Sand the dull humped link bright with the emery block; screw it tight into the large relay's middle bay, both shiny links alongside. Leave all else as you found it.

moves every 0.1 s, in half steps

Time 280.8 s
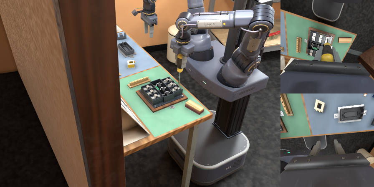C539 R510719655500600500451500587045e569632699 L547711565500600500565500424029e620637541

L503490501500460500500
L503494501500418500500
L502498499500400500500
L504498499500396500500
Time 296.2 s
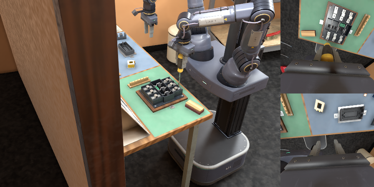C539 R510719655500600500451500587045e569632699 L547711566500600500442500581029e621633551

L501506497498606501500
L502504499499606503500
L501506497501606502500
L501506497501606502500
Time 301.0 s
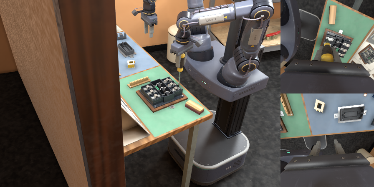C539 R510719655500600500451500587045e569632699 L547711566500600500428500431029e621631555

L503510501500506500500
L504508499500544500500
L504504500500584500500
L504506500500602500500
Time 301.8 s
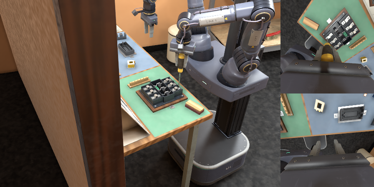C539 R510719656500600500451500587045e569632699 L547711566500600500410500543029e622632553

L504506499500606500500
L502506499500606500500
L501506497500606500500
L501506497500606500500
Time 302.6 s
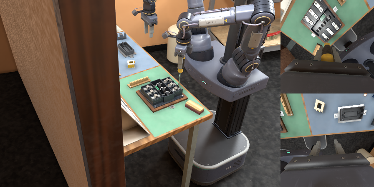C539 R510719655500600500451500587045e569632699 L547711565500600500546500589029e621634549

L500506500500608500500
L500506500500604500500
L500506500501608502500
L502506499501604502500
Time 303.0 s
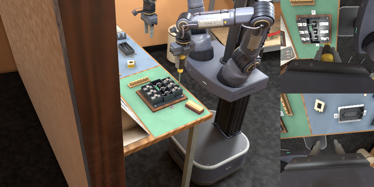C539 R510719655500600500451500587045e569632699 L547711565500600500595500530029e620635545

L500506500501606502500
L501506502500606500500
L501506502500606500500
L503506501503606501500
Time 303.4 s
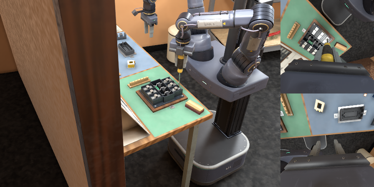C539 R510719655500600500451500587045e569632699 L547711565500600500588500452029e620637542

L503504501503596501500
L503498501
L503490501500496500500
L503490501500446500500
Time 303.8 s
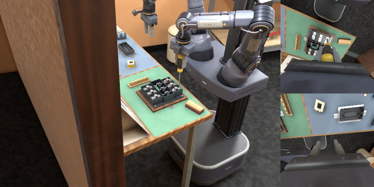C539 R510719655500600500451500587045e569632699 L547710565500600500576500435029e620638541

L503494501500414500500
L502498499500402500500
L502498499500400500500
L504498500500400500500
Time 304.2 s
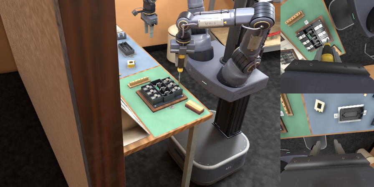C539 R510719655500600500451500587045e569632699 L547710565500600500600500504029e621636544

L504498500500398500500
L503498501500398500500
L503500501500400500500
L503500501500398500500
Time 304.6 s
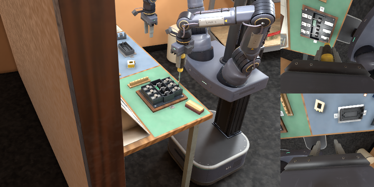C539 R510719655500600500451500587045e569632699 L547710565500600500568500573029e622634547

L504498500500400500500
L503498501500398500500
L503498501500398500500
L503498501500398500500
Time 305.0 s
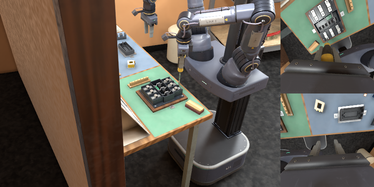C539 R510719655500600500451500587045e569632699 L547710566500600500496500600029e622633550

L503498501500398500500
L503498501500400500500e499500503
L501498502500400500500
L501500502500396500500
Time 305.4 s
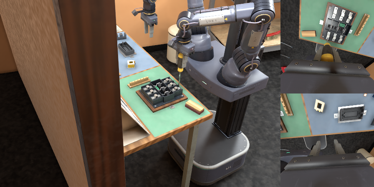C539 R510719655500600500451500587045e569632699 L547710566500600500427500569029e622633551

L501500504500396500500
L503498501500400500500
L503498501500400500500
L501498502498400501500
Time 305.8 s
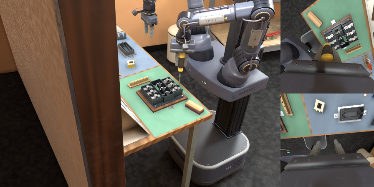C539 R510719655500600500451500587045e569632699 L547710566501600500400501498029e622632553

L500498500498396501500
L500498500501398502500
L502498499501404502500
L503498501500440500500
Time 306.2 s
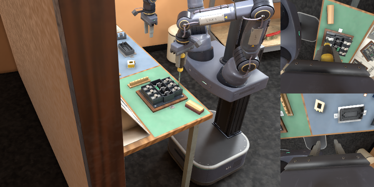C539 R510719655500600500451500587045e569632699 L547710566500600500426500433029e622631555

hold
hold
L502500499500500500500
hold
L503506501
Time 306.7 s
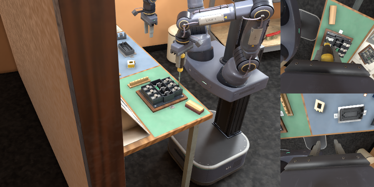C539 R510719655500600500451500587045e569632699 L547711566500600500428500430029e621631555

L503512501500508500500
L502508499500544500500
L504504500500584500500
L504504500500600500500
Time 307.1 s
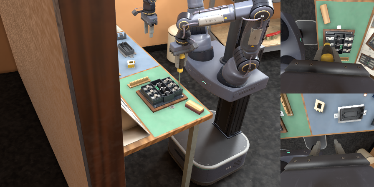C539 R510719655500600500451500587045e569632699 L547711566500600500406500467029e621631555

L504504499500606500500
L504504499500604500500
L504504499500604500500
L504504499500608500500
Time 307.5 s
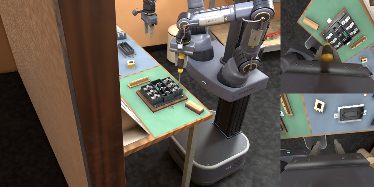C539 R510719655500600500451500587045e569632699 L547711566500600500410500543029e621632553

L503504497500606500500
L503504497500606500500e498506484
L501504497498604501500
L501504497498606501500
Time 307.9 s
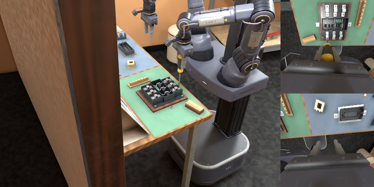C539 R510719655500600500451500587045e569632699 L547711566500600500468500595029e621633550

L501504497500606500500
L501504497501608502500
L502504499501606502500
L502504499499608503500
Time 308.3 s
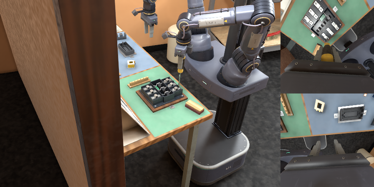C539 R510719655500600500451500587045e569632699 L547711565500600500544500590029e621634548

L500504500499608503500
L500504500500608500500
L500504500500604500500
L500504500501582502500
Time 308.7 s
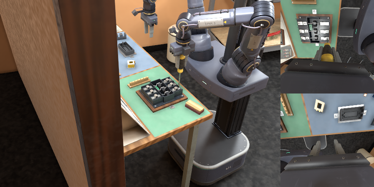C539 R510719655500600500451500587045e569632699 L547711565500600500593500536029e621635546

L501504502501556502500
L501504502501544502500
L501504502501542502500
L503504501501542502500
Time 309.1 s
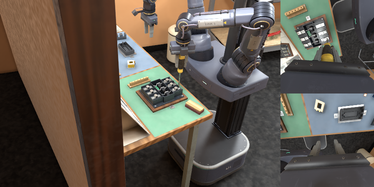C539 R510719655500600500451500587045e569632699 L547711565500600500600500509029e620636545

L503504501500542500500e497506486
L503498501500488500500
L502498499
hold
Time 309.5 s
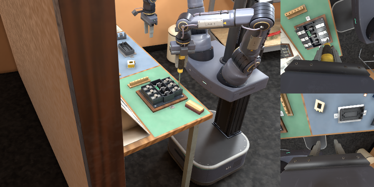C539 R510719655500600500451500587045e569632699 L547711565500600500599500511029e620636544

hold
hold
L503490501
L503482501500494500500
L503486501500468500500
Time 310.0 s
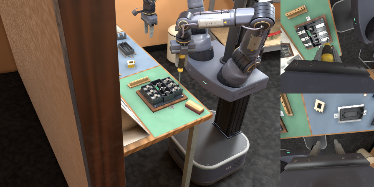C539 R510719655500600500451500587045e569632699 L547710565500600500599500512029e621636544

L502492499500438500500
L500494500500424500500
L501496502500424500500
L503496501500426500500
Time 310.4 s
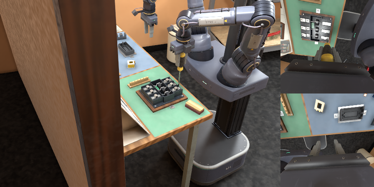C539 R510719655500600500451500587045e569632699 L547709565500600501580500560029e621635546

L502496499500428500500
L502494499500450500500
L502492499500478500500
L497492497500484500500
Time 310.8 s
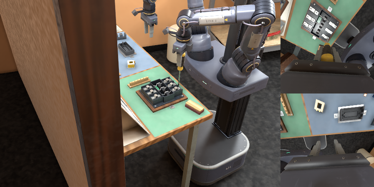C539 R510719655500600500451500587045e569632699 L547708565500600501552500585029e622634548

L491492495500478500500
L486494493500472500500
L486498493498468501500
L486500491498466501500
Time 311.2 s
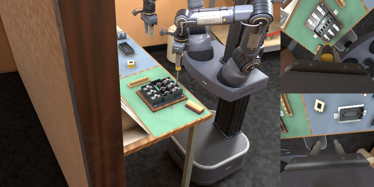C539 R510719655500600500451500587045e569632699 L544707564500600500534500594029e619634547

L486500491500466500500
L489504494500470500500
L490508495500474500500
L495508498500482500500
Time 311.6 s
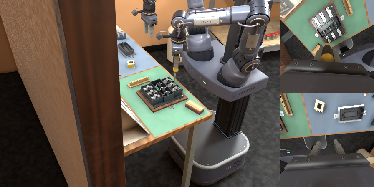C539 R510719655500600500451500587045e569632699 L541708562500600500511500599029e616635547

L502506499500490500500
L504502500
hold
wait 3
L500500500500498500500
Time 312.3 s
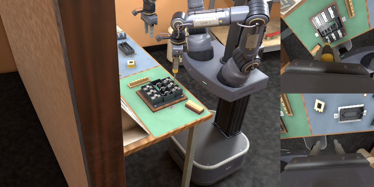C539 R510719655500600500451500587045e569632699 L541709562500600500506500600029e616635547

L499502498
L502508499
L502512499500508500500
L502508499501544502500
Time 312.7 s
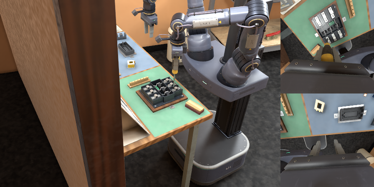C539 R510719655500600500451500587045e569632699 L540710562501600500508500600029e615635547

L502506499501582502500
L502506499500600500500
L500506500500602500500
L500506500500604500500
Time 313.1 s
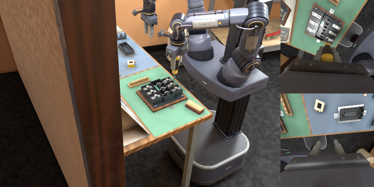C539 R510719655500600500451500587045e569632699 L540710562501600500569500572029e615636545

L502506499501606502500
L502506499501604502500
L501506502501604502500
L501506502500604500500
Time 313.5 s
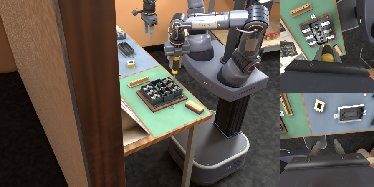C539 R510719655500600500451500587045e569632699 L540710562500600500600500501029e614638542

L501506502500604500500
L503506501503604501500
L503504501503598501500
L503498501501560502500
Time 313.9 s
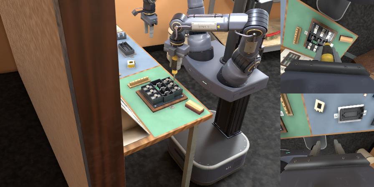C539 R510719655500600500451500587045e569632699 L540711562500600500573500432029e614640538

L503490501500514500500
L503490501500460500500e501498504
L503494501500416500500e502494510
L502498499500400500500
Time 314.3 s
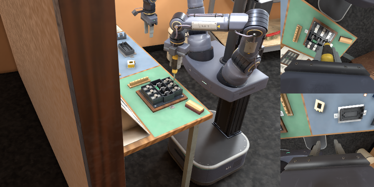C539 R510719655500600500451500587045e569632699 L540710562500600500587500452029e614640539

L502498499500398500500
L503498501500396500500
L504498500500396500500
L504498500500398500500
